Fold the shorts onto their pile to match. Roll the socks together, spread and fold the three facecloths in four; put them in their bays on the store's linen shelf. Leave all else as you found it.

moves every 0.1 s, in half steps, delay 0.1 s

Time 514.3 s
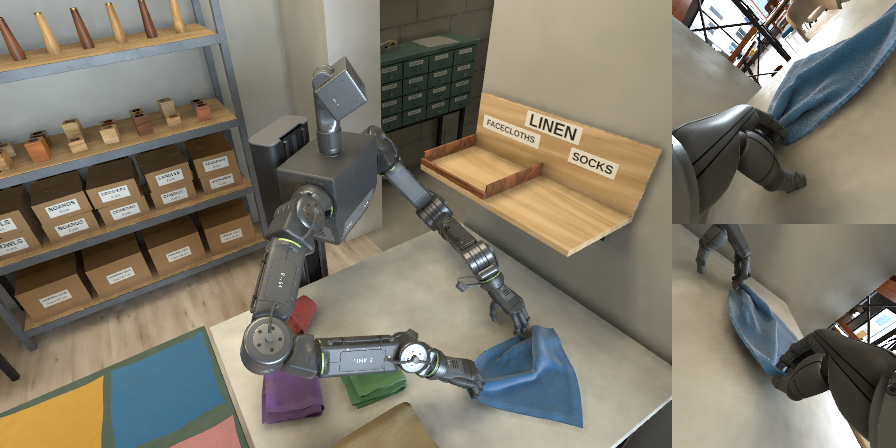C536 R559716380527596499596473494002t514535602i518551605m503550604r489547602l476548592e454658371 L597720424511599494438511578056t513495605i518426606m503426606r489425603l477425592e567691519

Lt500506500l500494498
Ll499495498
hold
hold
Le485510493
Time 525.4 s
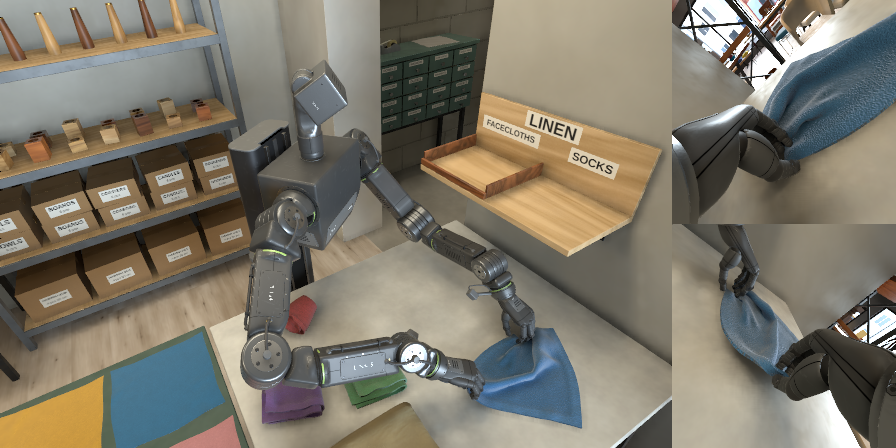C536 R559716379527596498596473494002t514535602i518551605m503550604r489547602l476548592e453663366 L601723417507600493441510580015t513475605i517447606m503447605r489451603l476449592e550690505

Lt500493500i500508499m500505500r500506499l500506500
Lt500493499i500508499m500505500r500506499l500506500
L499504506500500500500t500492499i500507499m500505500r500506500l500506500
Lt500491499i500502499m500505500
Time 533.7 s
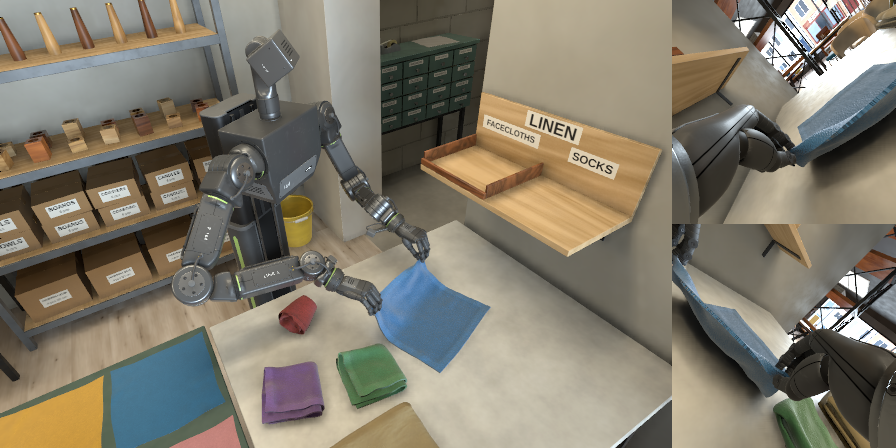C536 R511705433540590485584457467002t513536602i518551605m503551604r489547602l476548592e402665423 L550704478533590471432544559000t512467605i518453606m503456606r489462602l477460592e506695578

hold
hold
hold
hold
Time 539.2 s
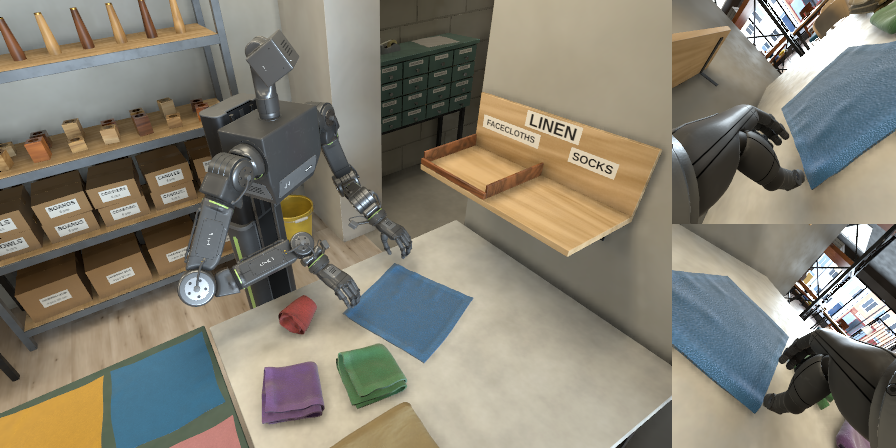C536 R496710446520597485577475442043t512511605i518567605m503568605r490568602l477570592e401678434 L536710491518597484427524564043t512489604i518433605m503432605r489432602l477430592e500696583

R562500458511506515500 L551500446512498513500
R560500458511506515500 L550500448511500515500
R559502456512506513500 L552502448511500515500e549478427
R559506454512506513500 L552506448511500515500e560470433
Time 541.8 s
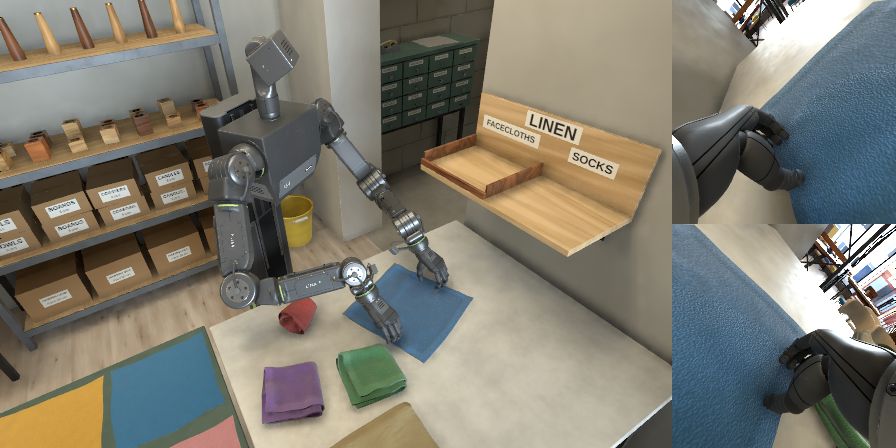C536 R519723428501600500575499434043t512512604i518567605m503568605r490568602l477570592e426681434 L556723471500600500424500566044t512489604i518433605m503432605r489432602l477430592e521685560

Rm501500500 Lt501501501i500499501
Rt501499500
L498504502m501500501
Ri500501500
Li500498500
Rm500500501 Lt501501500i500498500
Rt500501500i500498500m500498501r500498500l500498500 Lt501499500i500501500m500502501r500502500l500502500
Rt500505500m500499500r500494500l500494500 Lt501495500i500503500m500501500r500507500l500507500
Rt501510499i500495500m500498500 Lt501490498i500506499m500503499
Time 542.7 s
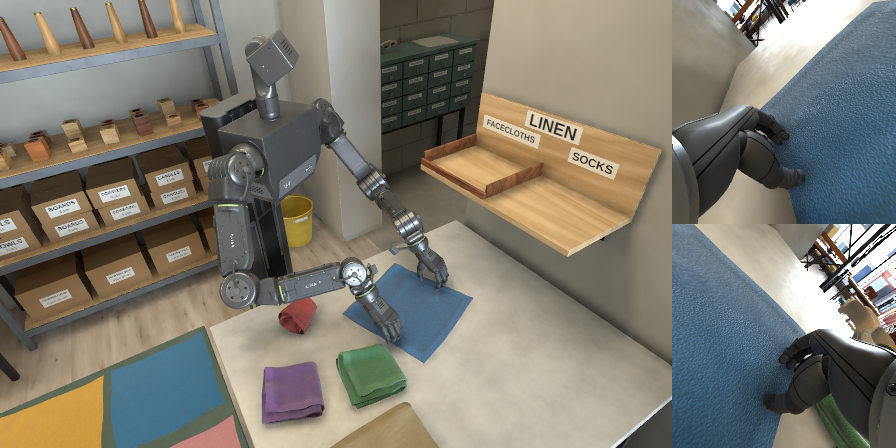C536 R519723428501600500575499434043t513512604i518567605m504567605r490566602l477567592e426681434 L556723471500600500424500566042t512488605i518434606m504433606r489434602l477433592e521685560

R500504502t501515498i500492499m500496499 Lt501485498i500508499m500504499
Rt501513498i500492499r500497500l500498500 Lt501487498i500508499m500505500r500503500l500503500
Rt501510498i500493499m500495500r500496500l500497500 Lt500491498i500507499m500505500r500504500l500504500
R498504502t500506499i500494499m500495500r500496500l500496500 Lt500494499i500506499m500505500r500505500l500505500
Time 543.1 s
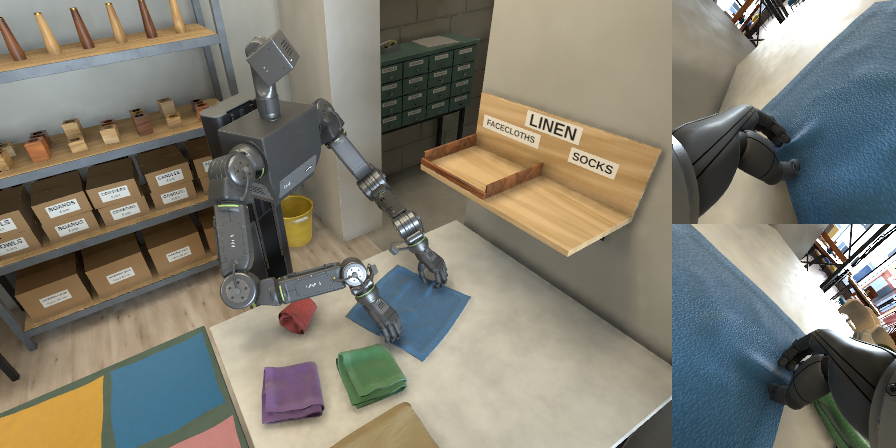C536 R519723428501600500575499434023t514526603i518560605m504563604r490560602l477563592e426681434 L556723471500600500424500566022t514474603i518441605m504438605r489440602l477439592e521685560

Rt500504499i500495499m500495500r500496500l500495500 Lt500498500i500504500r500505500l500504500
Rt500503500i500496500m500496500r500497500 L499504504t500499500i500503500m500503500l500504500
R498504502t500504499i500496500m500496500r500497500l500497500 Lt500498500i500503500m500503500r500503500l500503500
Rt500503500r500497500l500497500 L500506502t500500501l500503500
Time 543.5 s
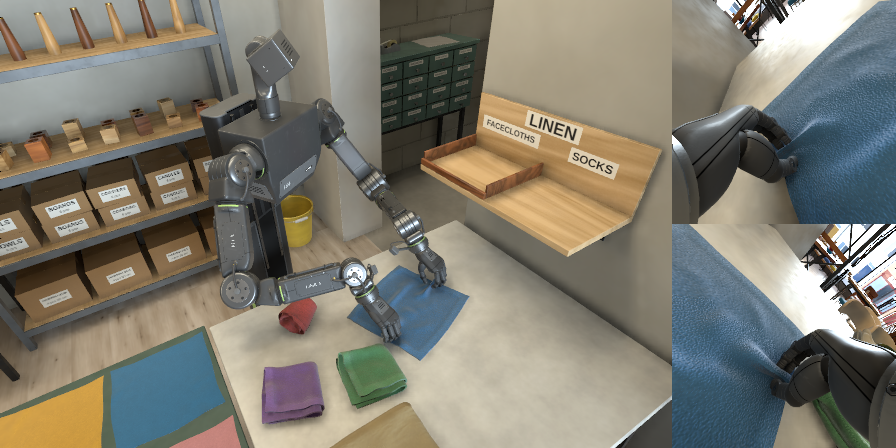C536 R519723428501600500575499434013t514531602i518555604m504558604r490556602l476557592e425681434 L556723471500600500424500566016t513472603i518445605m504442604r489446602l476444592e521685561

R500506502t500500501r500497500l500497500 Lt500502501i500501500r500502500
Rt500500501m500498501r500497500l500497500 Lt499500500i500502500m500502500r500502500l500502500
Rt500501500i500497500 Lr500502500
R497504503t500503499i500496500m500498500r500498500l500498500 Lt500498500i500503500
Rt500506498i500495499m500497500r500498500 Lt500494498i500505499m500503500l500501500
Ri499494499l501498500 Lt501492498i500506499r500501500
Rm500497500 Lt501492498m500504500r500502500l501502500
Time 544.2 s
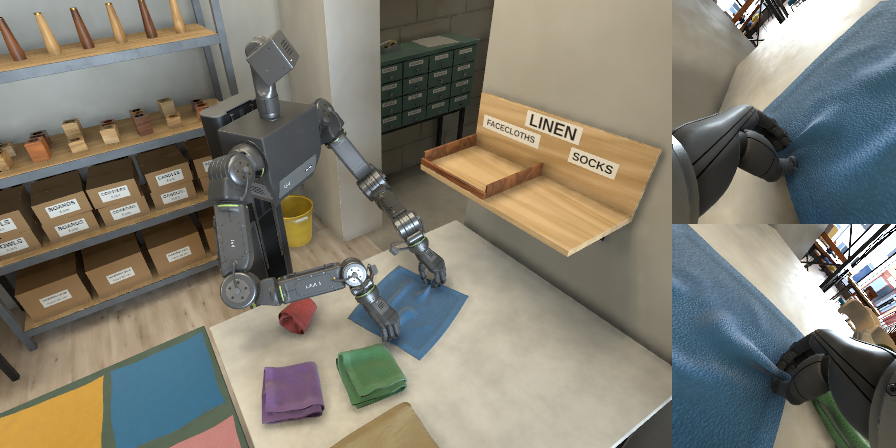C536 R519723428501600500575499434009t514532602i518553605m504555604r490551602l476553592e426681434 L556723471500600500424500566013t513471603i518447605m504444604r489448602l476447592e521685560

R500506502t500505499r500499500 Li500505499
Ri500495499m500497500r500498500l500499500 Lt500494498i500506498l500502500
Rt500506499 Lt500494498m500503499r500501500
R498504502t500506498m500497499l500499500
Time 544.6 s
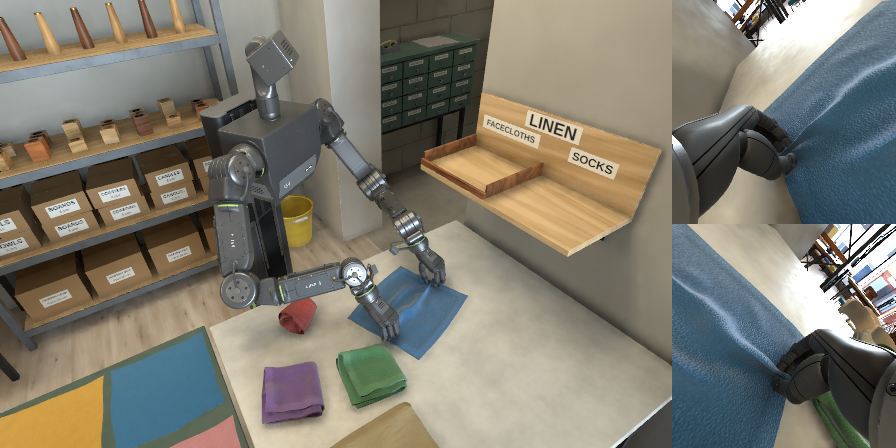C536 R519723428501600500575499434008t513532602i517552605m504554605r490550602l477552592e426681434 L556723471500600500424500566008t513468602i518448605m504446605r489450602l477449592e521685560

Rt500507498i500495498m500496499r500498500l500498500
Ri500494498 Lm500503500
L497504503
hold
L497506503r500501500
Li499506499l500501500
hold
R500506502
Lt501494498i500506498m500503499
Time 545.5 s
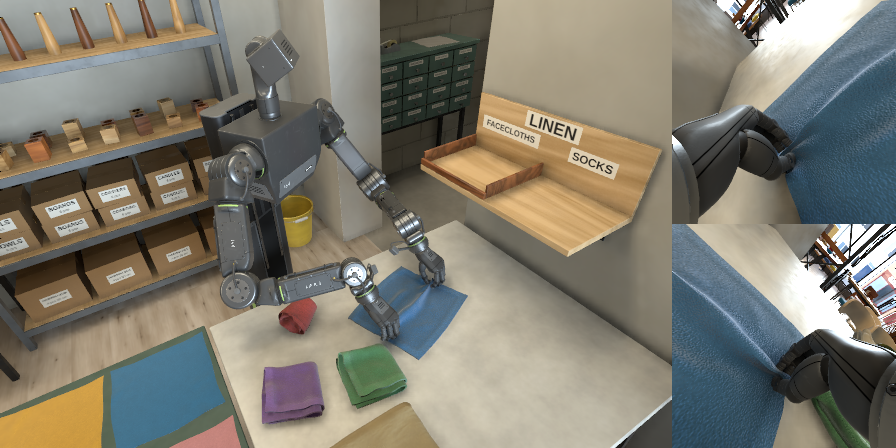C536 R519723428501600500575499434007t514533603i517551605m503554604r490548603l477550592e426681434 L556723471500600500424500566007t513467602i518448605m504447604r489452602l477450592e521685560

Lr500501500
hold
Li500506498
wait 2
R497490503498500500500 L497492503498498498500
R497474503497498497500 L497474503497498495500
R497450503493498492500 L497452503493498492500
R495430503490498490500 L497432503490500488500m500502500
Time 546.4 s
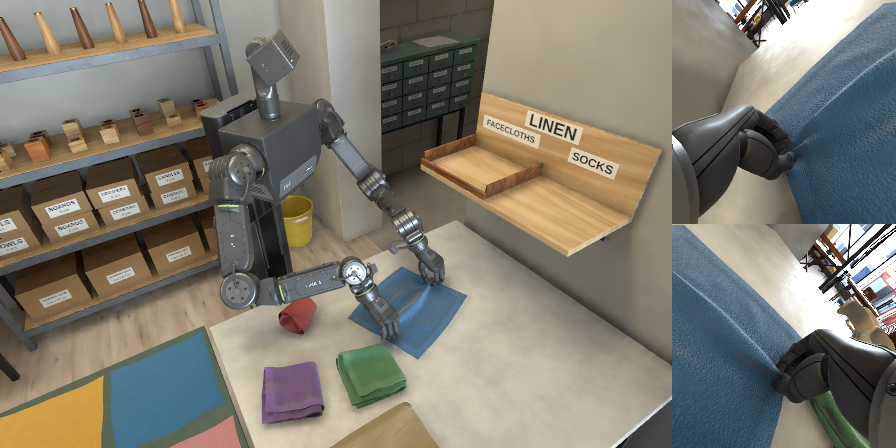C536 R519720428502600498576498435007t514533603i517551605m503554605r490548603l477550592e425681433 L556720471502600498424502565005t513466602i518449605m504448604r489453602l477450592e521685561

R495418505487500485500m500496499 L497420503487502485500l500501500
R495414505485500482500 L497416503485504482500
R495412505484500480500 L500414502483506482500i499506498m500502499
R495414505484500480500t500507498 L500414502482506482500
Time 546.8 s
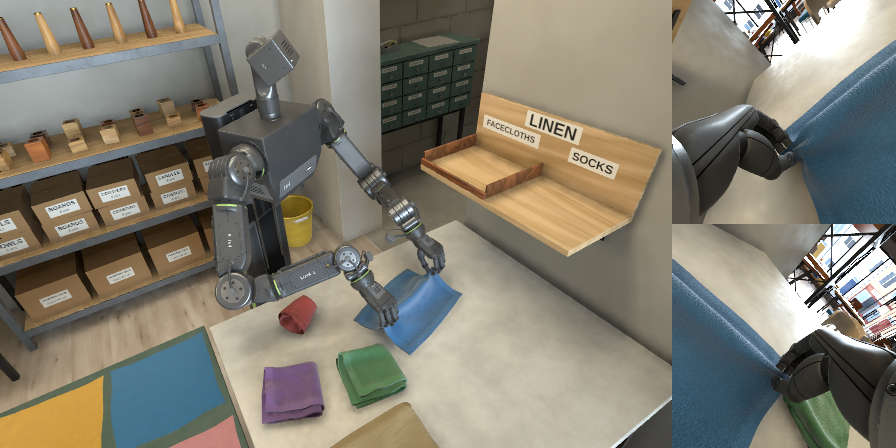C536 R519707429511599491575486436007t514533603i517551605m503554605r490548603l477550592e423679431 L556707471510599491426514565005t513466602i518449605m504449605r489453602l476451592e522685564

R495418505482500480500 L502418500482506480500
R494426507482500480500l500499500e490488488 L502424500482508480500
R494434507480500479500r500499500 L503434497480512479500
R494444507480500477500 L505444495478516479500
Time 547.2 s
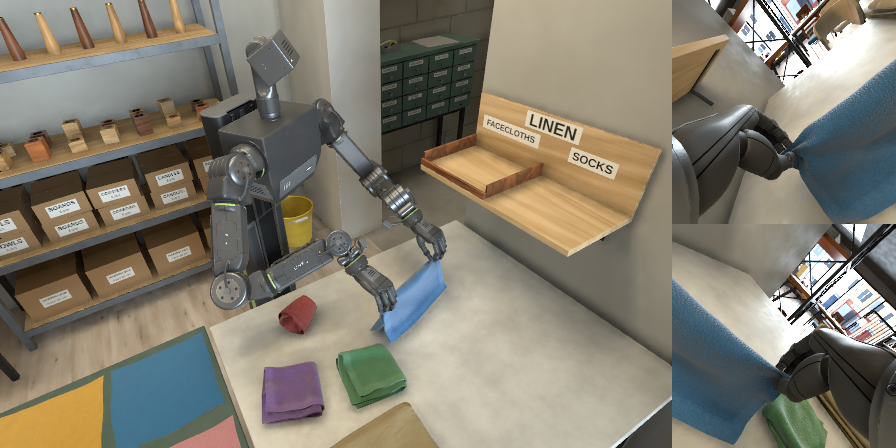C536 R518695429522596481573471438006t514533603i517551605m503554605r490548603l477549592e421677430 L557695471521596480431529566004t513466602i517449605m504449604r489453602l476451592e524684567

R492452510479500475500 L510452494476518478500e515492532
R490460510481500475500 L512460490476520478500t501495499
R490470510482500480500i500494499 L512470490479518483500
R492478508487500485500 L510478492483516486500r500501500
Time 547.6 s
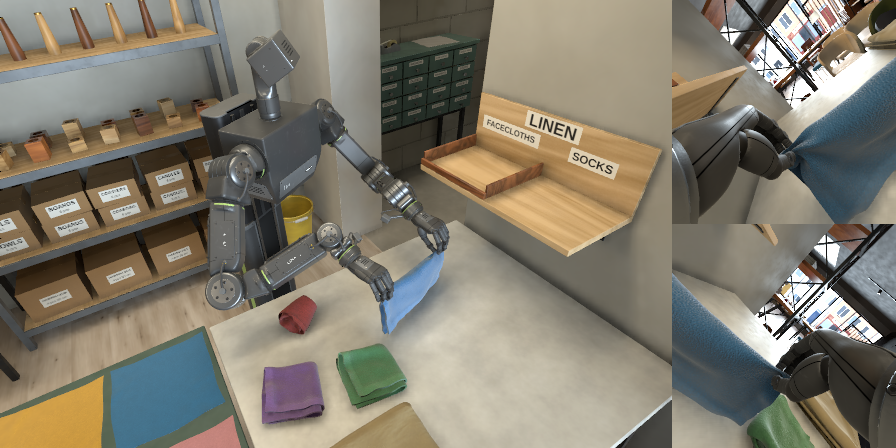C536 R518688430533590472569457441006t514534603i517551605m503554605r490547603l477549592e418677430 L559688469528590468441543568004t513466602i517449605m504449604r489453602l476451592e526683570

R494488507492500490500 L507488495t500494498
R497494503495500495500t500507498i500493498m500495499r500499500l500499500 Lm500502500
Li500507498
Ll500501500
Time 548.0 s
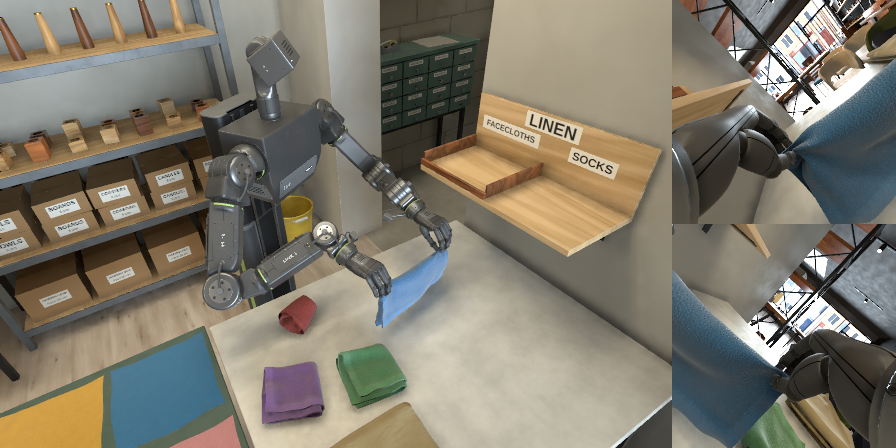C536 R517686430538587468566450443004t515534603i518550605m503552605r490546603l477548592e416678430 L560686468530587461447549569004t514466602i517449605m504450605r489453602l476451592e527682573

Rt499508497m500496498r500499500l500499500
Ri499493497 Lm500502499r500501500
Li500507498
hold
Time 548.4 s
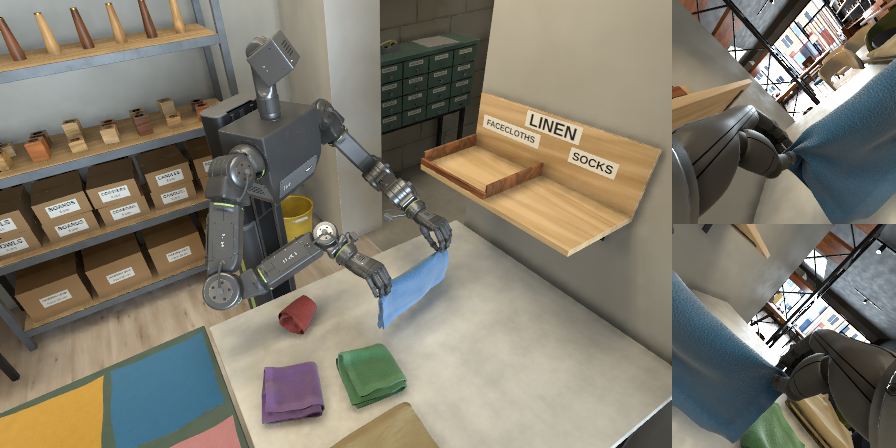C536 R517686430538587468566450444003t515535603i517550605m503551605r490546603l477547592e416678430 L560686468530587461447549569003t514466602i517449605m504450604r489454602l476452591e527682573

Ri500492498m501496499
Lt500493498
Li500507498
Rr500499500l500499500 Ll500501500
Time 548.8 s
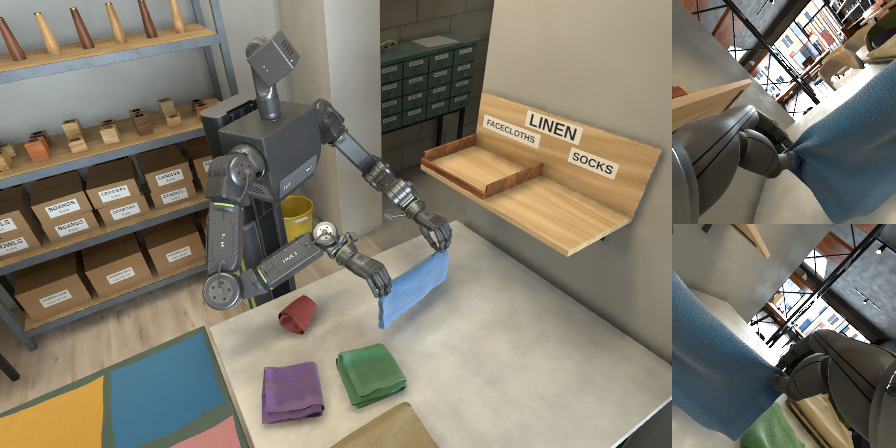C536 R517686430538587468566450444004t515534603i518550605m504551605r490546603l477547592e416678430 L560686468530587461447549569003t514466602i517449605m504450604r489454602l476452591e527683573

Li500508498r500501500
Lm500503499
Lt500492497
Li500508497l500501500
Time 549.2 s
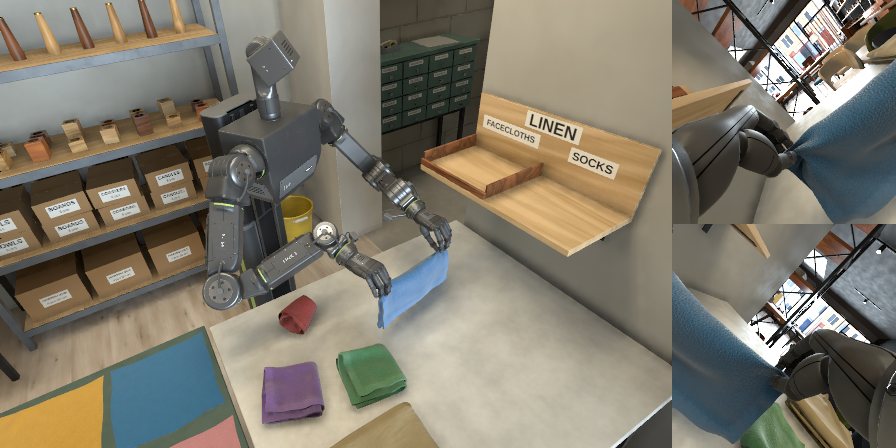C536 R517686430538587468566450444004t515534603i518550605m504551605r490545603l477546592e416678430 L560686468530587461447549569003t514466603i518450606m504451604r489455602l476453591e527683573

hold
hold
hold
hold
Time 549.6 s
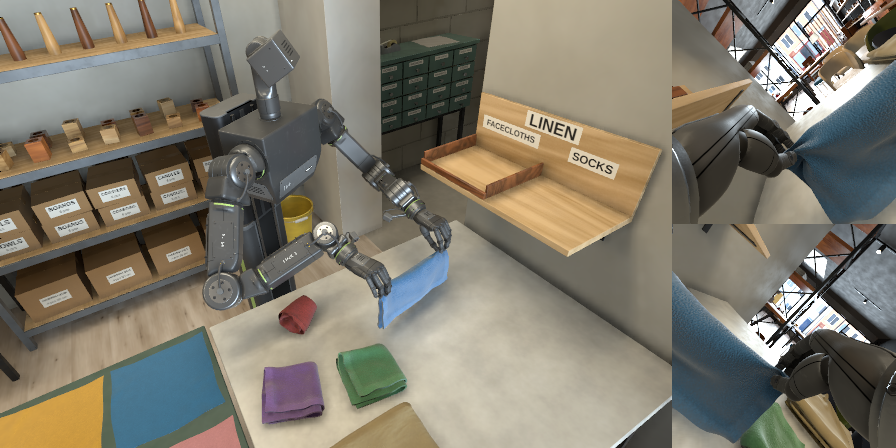C536 R517686430538587468566450444004t515534603i518550605m504551605r490545603l477546592e416678430 L560686468530587461447549569003t514466603i518450605m504451604r489455602l476454591e527683573

hold
hold
hold
hold
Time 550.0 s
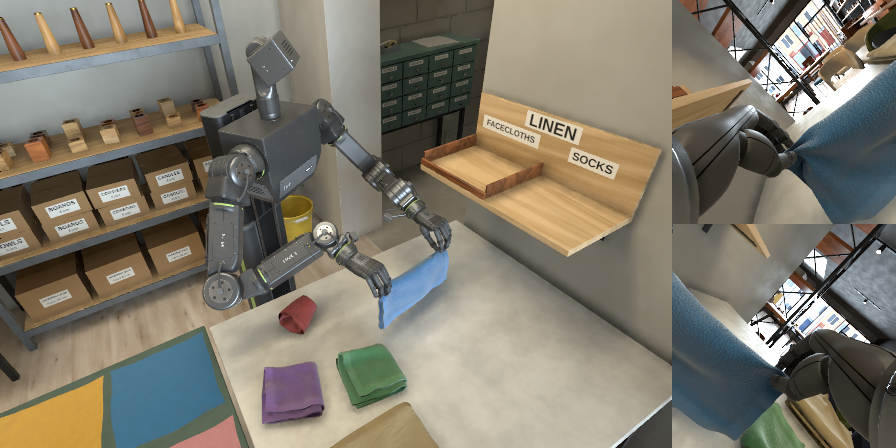C536 R517686430538587468566450444004t515534603i518550605m504551605r490545603l477546592e416678430 L560686468530587461447549569003t514466603i518450605m504451604r489455602l476454591e527683573

hold
hold
hold
R497512503497500497500 L502512498497500497500
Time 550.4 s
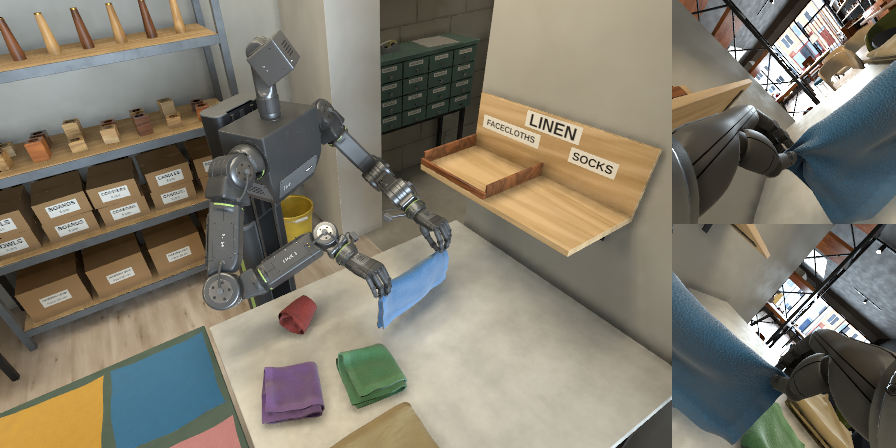C536 R517686430538587468566450444004t515534603i518550605m504551605r490545603l477546592e416678430 L560686468530587461447549569003t514466603i518450605m504451604r489455602l476454591e527683573

R497526503495500493500 L503524497493500494500
R494542507493500492500 L502540498491502494500
R492550510493498492500 L497550505491502494500
R486554519 L491554514
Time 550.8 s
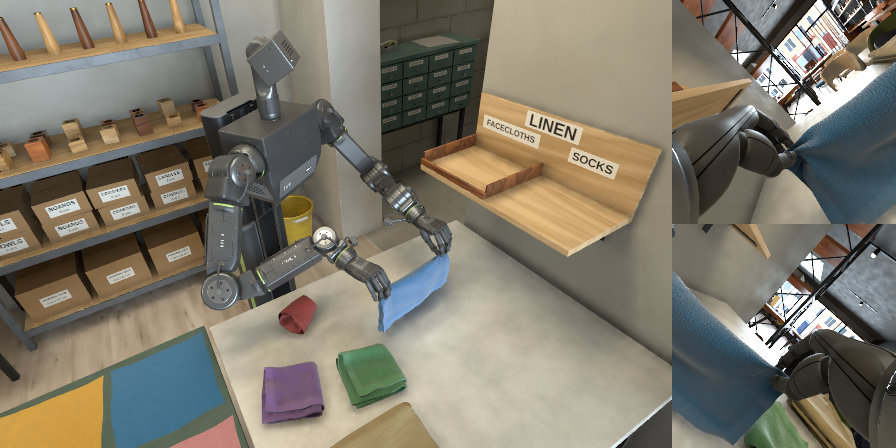C536 R517690430540585466564447445004t515534603i518550606m504551605r490545603l477546592e414679432 L561690467532585458448553567003t514466603i518450605m504451604r489455602l476454591e525684574

R480554524497500495500 L483554523497500497500
R474552533e474512523 L475552531
R469550538e473512523 L469550538
R466550542 L464548541498500498500
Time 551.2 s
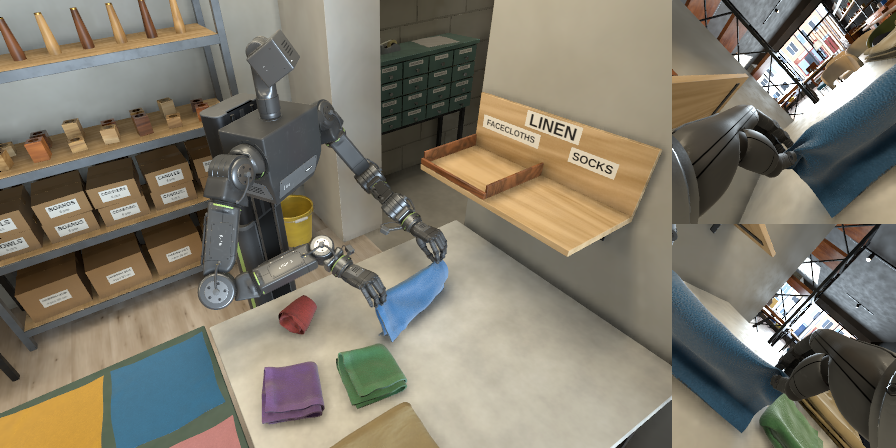C536 R513700435542583464563445446004t515534603i518550606m504551605r490545603l477546592e409682436 L558700471533583456449555566003t514466603i518450605m504451604r489455602l476454591e518688579

R464548541 L462548543
R464546541 L464546543
R466544542 L464546543
R466542542 L466542542
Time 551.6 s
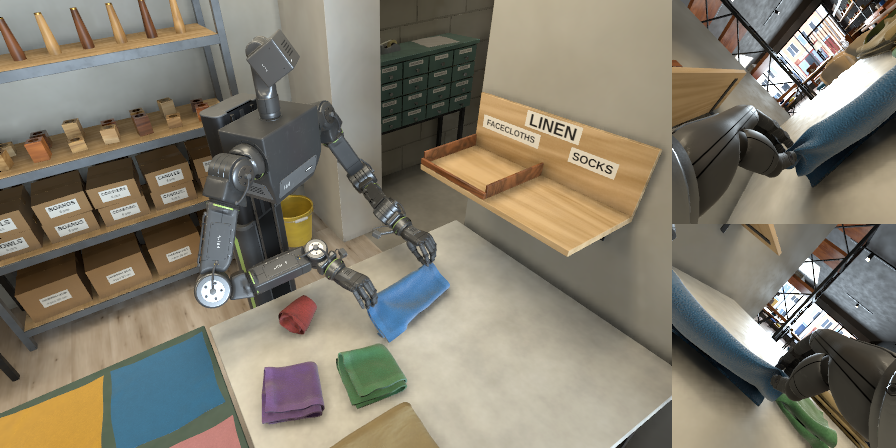C536 R508707441542583464563445446004t515534603i518550606m504551605r490545603l477546592e405684440 L553707477534583456450556566003t514466603i518450605m504451604r489455602l476454591e512691585

R466540542 L466542542
R466538544 L466540542
R466538544 L464538543502500502500e466502542
R463536545500500502500 L463536545
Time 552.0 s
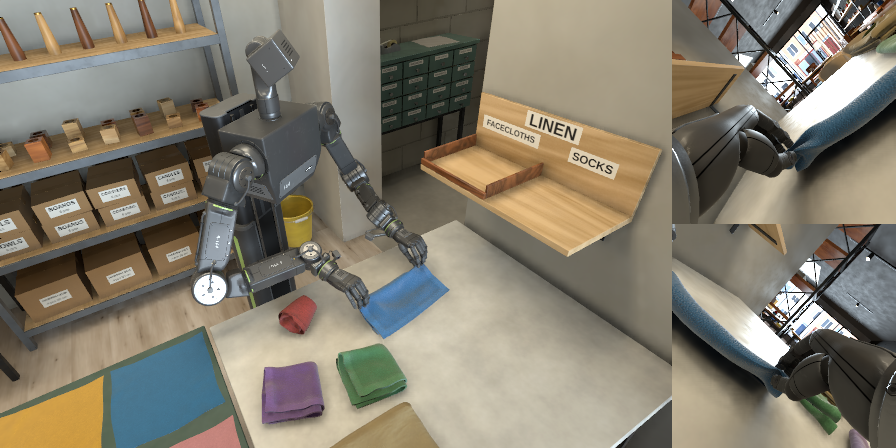C536 R503714448542583464563445446004t515534603i518550606m504551605r490545603l477546592e400686445 L547714484534583456450556566003t514466603i518450605m504451604r489455602l476454591e504693593

R464534543502500502500 L464534543
R469528538 L469528538
R475520529 L475520529
R484512519 L484512519
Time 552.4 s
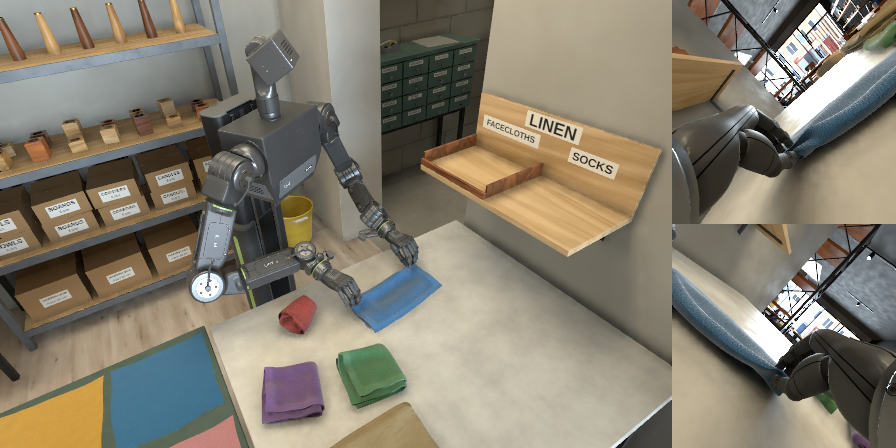C536 R498719454542584464564445445004t515534603i518550606m504551605r490545603l477546592e397687449 L542719490533584456449555566003t514466603i518450605m504451604r489455602l476454591e500693598

R492506510
hold
hold
hold
R495498503 L497498503
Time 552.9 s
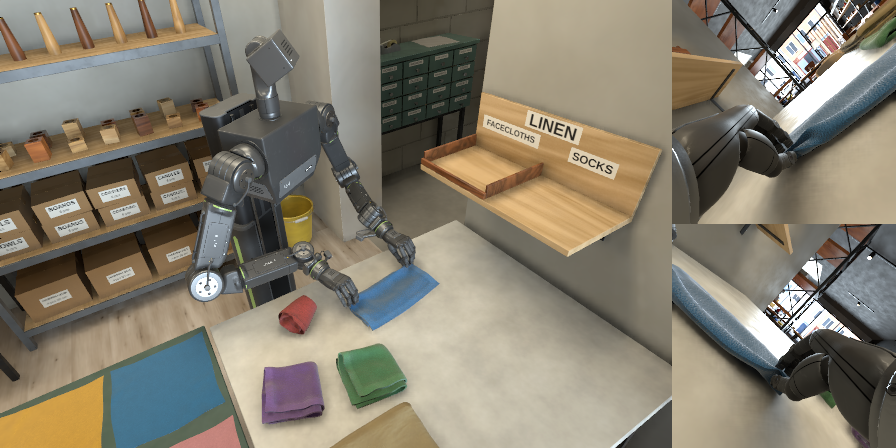C536 R497720455541584465564446445004t515534603i518550606m504551605r490545603l477546592e395687450 L541720492533584456449555566003t514466603i518450605m504451604r489455602l476454591e497693600

R490498506t499505499i499495498m500497499r500502500l500502500 L492496508502500498500t499496499i499506498m500501500r500498500l500498500
R483496513502498502500t498494501i500503500m500504500r500507500l499508500e483498511 L488496516t499507501i499497500m500495501r500491500l500491501
R478494516503498505500t498493502i500502500m500501500r500507499l500505500e478498516 L484494519t498508502i500498500m500497501r500492500l501493500
R475492519505498507500t498486501i500508500m500507500r500512500l499511500e475498519 L483492523500500500500t499513501i500492500m500492500r500489500l500490500
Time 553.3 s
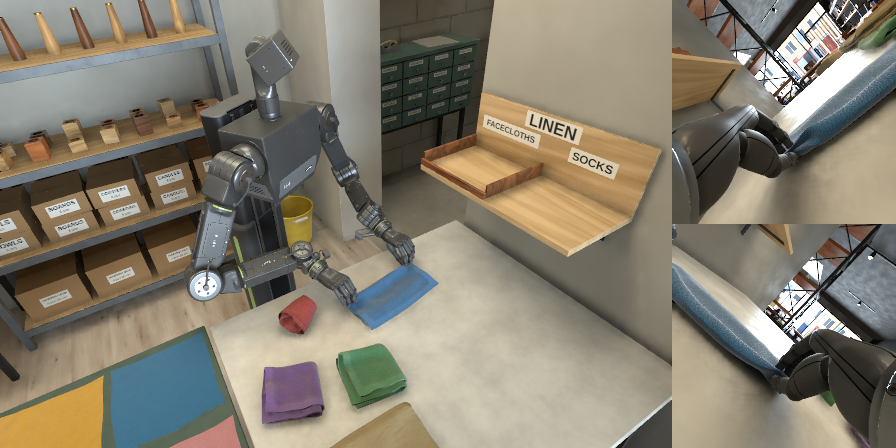C536 R495720456541584465564446445008t514531604i518552605m504553605r490549603l476550592e395687451 L540720493533584457449554567008t514469603i517449605m503449605r489450602l476449592e497693601

R477490520507498508500t498493501i500503500m500501500r500504500l501504500e476498517 L480492524t499505501i500497500m500498500r500497500l500496500
R480490516507498508500t499492500i500506500m500506500r500507500l500508500 L483490523t500507500i500494500m500494500r500494500l500492500
R487488513508496510500t500499500i500501500m500501500r500501500l501502500 L486490519t500502500i500499500m500498500r500498500l500497500
R492488507508494510500t500494500i500506500m500506500r500507500l500507500 L489488514502498502500t500507500i500493500m500493500r500493500l500493500
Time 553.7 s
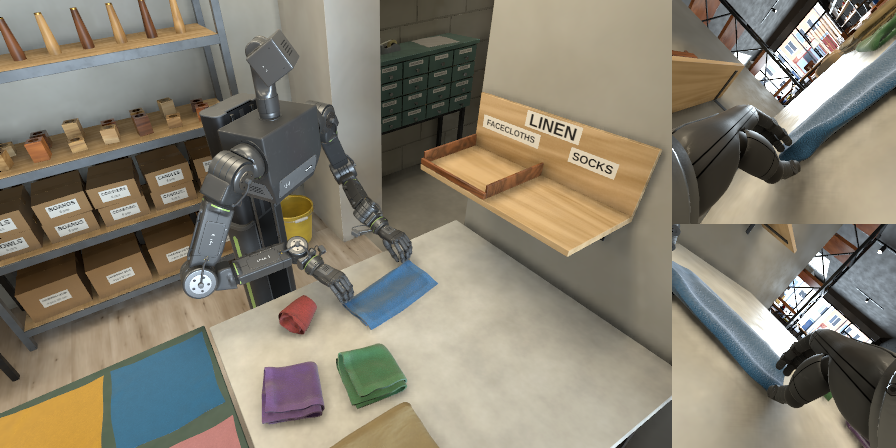C536 R491719460537588469568452444025t512521605i518558606m504558605r490558602l477559592e390686453 L537718497533584457449554567024t513479605i518442605m503442605r489442602l477440592e495691605

R498484502510492512500t500499500i500501500m500501500r500502500l500502500 L492486510505498503500t500502500i500499500m500499500r500498500l500499500
R498480498509492514500t500495500i500505500m500506500r500506500l500506500 L492484507507496506500t500505500i500495500m500495500r500495500l500495500
R500476498509490514500t500499500i500501500m500501500r500501500l500501500e503494486 L494482507509496506500t500502500i500499500m500499500r500498500l500498500
R500474500509490514500t500496500i500504500m500504500r500504500l500504500e502496490 L495478505507496506500t500503500i500497500m500497500r500497500l500497500
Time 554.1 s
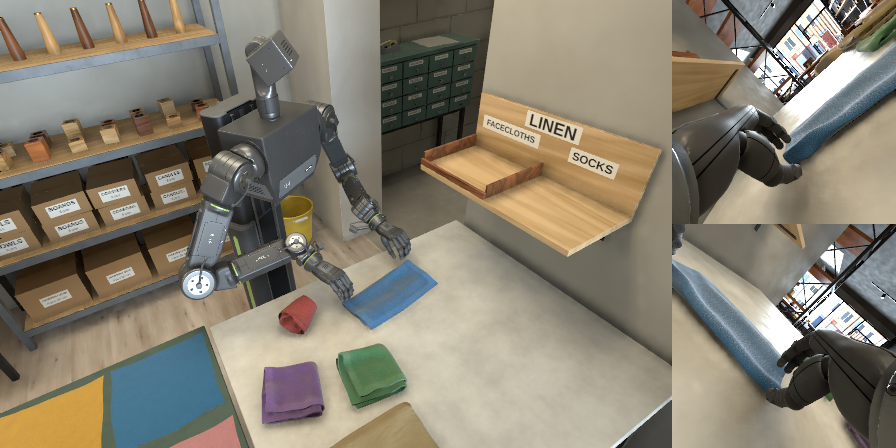C536 R491716460532592475573460445032t512517605i518562606m503562606r490563602l477564592e391685450 L535716498532586460447551567033t512483605i518438605m503438605r489437602l477435592e496691606

R502470500511488515500t500499500i500501500m500501500r500501500l500501500e504498493 L495476505507496506500
R502466498511488515500t500497500i500503500m500503500r500503500l500503500 L495474505507496506500t500502500i500498500m500498500r500498500l500498500
R502464498510488512500i500501500m500501500r500501500l500501500 L495474503507496506500
R500470498508490512500t500498500i500502500m500502500r500502500l500502499 L498476502507496506500i500499500m500499500
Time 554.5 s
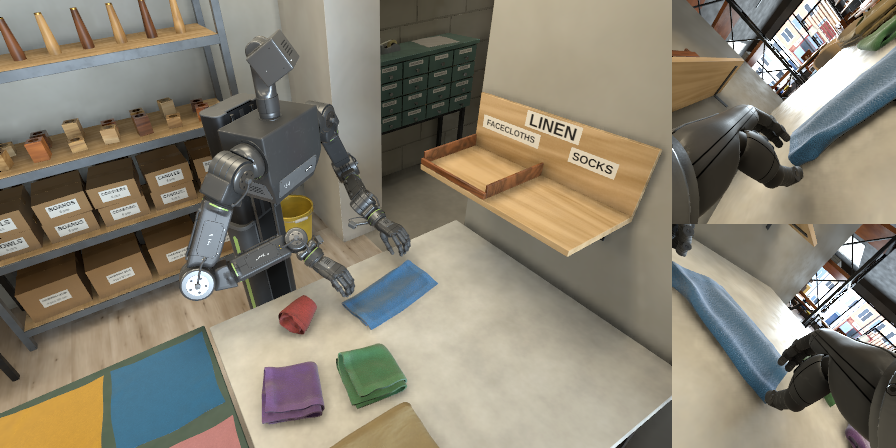C536 R491711460526595483580469448037t512515605i518564606m503565606r490565602l477566592e392684448 L535713499530589464443546568037t512485605i518436605m503436605r489435602l476434592e498690605

R500476500506492510500 L498480502
R500484500l500501500
hold
hold
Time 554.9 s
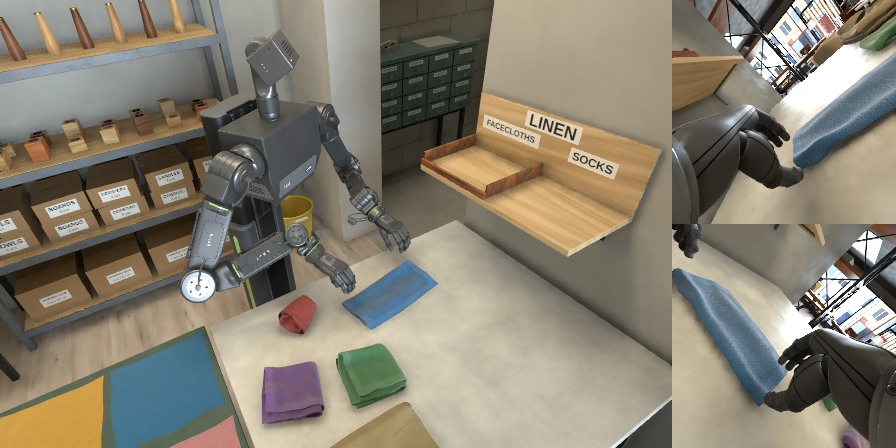C536 R491708460522596486583474450039t512514605i518565606m503566606r490566602l477568592e394683446 L535710499529590467442544568037t512485605i518436605m503436605r489435602l476433592e499690605

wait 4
R500500500
hold
hold
R498498500
R498498500
hold
hold
R504500499502500502500t500498500i500502500m500501500r500501500l500502500 L502498490505502505500t500502500i500498500m500498500r500498500l500498500
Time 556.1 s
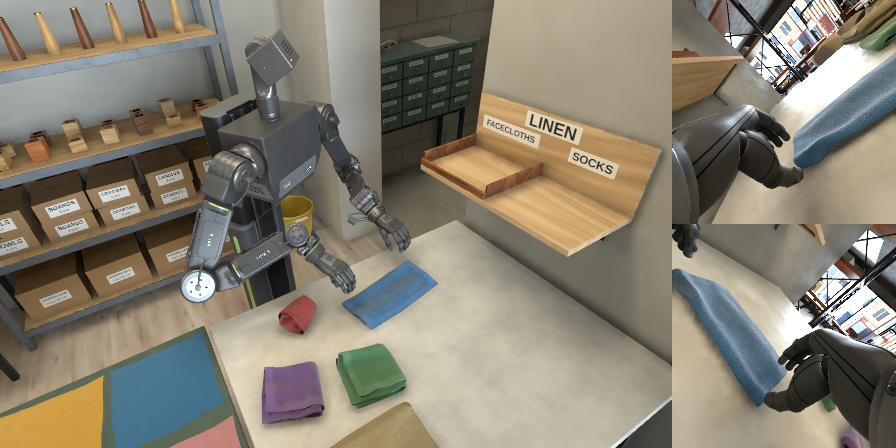C536 R491708459522597486583474450039t512514605i518565606m503566606r490566602l477568592e394683445 L535710499529590467442544568037t512486605i518436605m503436605r489435602l476433592e499690605

R509500498505498507500m500502500r500502500 L502498480512502509500t500503500
R516502493508496512500t501496500i500504500m500504500r500504500l500504500 L505500468519504514500t500504500i500496500m500496500r500496500l500496500
R518506492509492514500t501498500i500501500m500502500r500502500l500501500 L505502460524504520500t500502500i500498500m500498500r501498500l500498500
R520508492509492516500t500495500i500504500m500504500r500504500l500504500 L505502458526506522500t500505500i500495500m500495500r501495500l501496500e557500428
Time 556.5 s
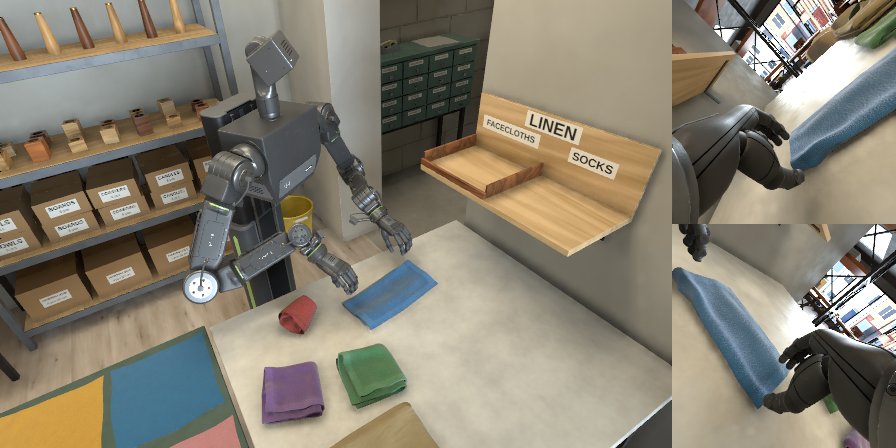C536 R493709459517598490585480451045t513511605i518568606m503569606r490569602l476571592e397684444 L535711495522594474440534573044t512489605i518432605m503432605r489432602l476430592e505691598

R520510494509492516500t500498500i500502500m500502500r500502500l500501500 L505504460528506522500t500502500i500498500m500498500r500498500l501499500
R517514496509492516500t500495500i500505500m500505500r500505500l500504499 L505506466528506522500t500506500i500494500m500495500r500495500l501497500
R515516497509492516500t500497500i500503500m500503500r500503500l501502499 L502508472528506522500t501502500i500498500m500498500r500498500l500498500
R513520497509492514500t500495500i500504500m500504500r500504500l500504499 L501510478524506520500t501505500i500495500m500495500r500495500l500497499
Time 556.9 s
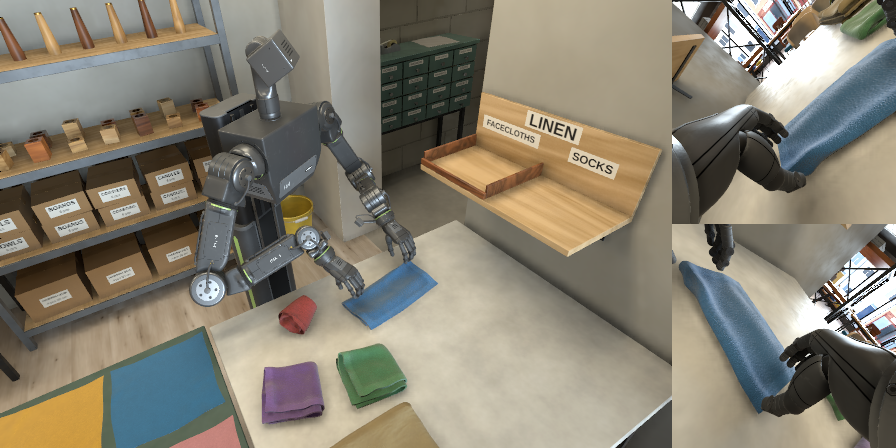C536 R496711458508600495588490454054t513506605i518573606m503573606r490573602l477575591e403684442 L536712490509599488439515578053t512493605i518427606m503428605r490427602l477426592e512691587

R513524499508494512500 L501514486519504516500l500497499
R510532502 L500526490512504511500t500503500
R507540504 L499538496
R505542503 L498542498
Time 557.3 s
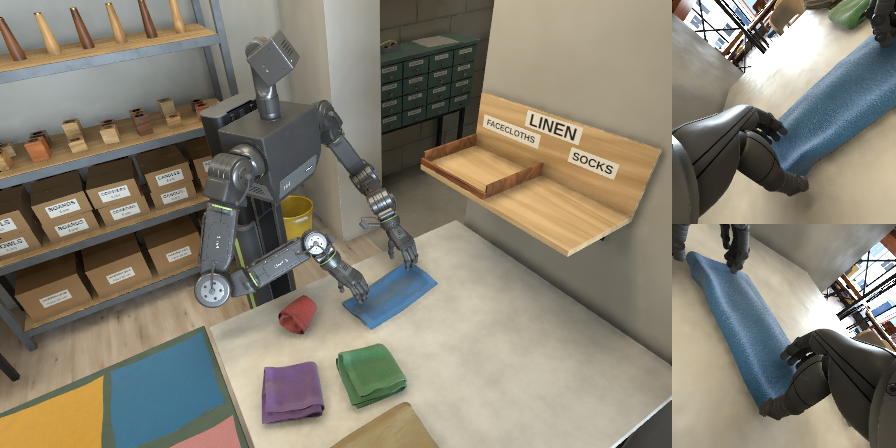C536 R498715457503600498590496456059t513503605i518575606m503575606r490576602l476577591e405685441 L536715488502600497441504580059t513496605i518424606m503425605r489424602l477424591e515690582

R502536502 L496536499500500500500
L498524500
R500510502
hold
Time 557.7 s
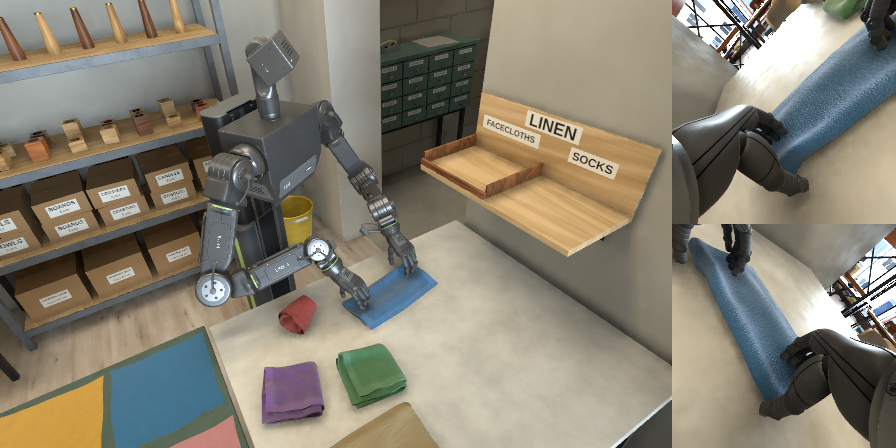C536 R498721458503600499590496456059t513503605i518575606m503575606r490576602l476577591e405686443 L536721487502600497441503581060t513497605i518424606m503424605r489424602l477423591e513691582

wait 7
R497500503 L497498503
R495500505 L495498505
R494500509 L492498508
R492500510500498500500 L492498510
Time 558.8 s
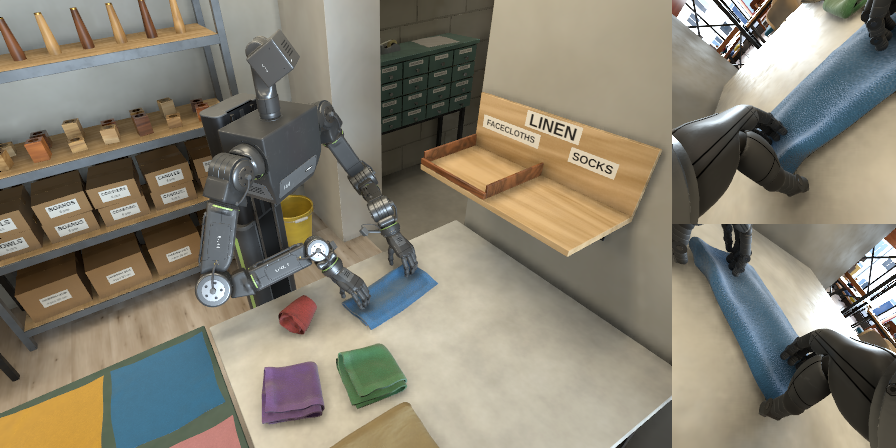C536 R498721458503600499590496456059t513503605i518575606m503575606r490576602l476577591e404686443 L535721488502600497441503580060t513497605i518424606m503424605r489424602l477423591e513691582

R491500512 L491500512
R491500512 L491500512
R491500512 L489500512
R491500512 L491500512
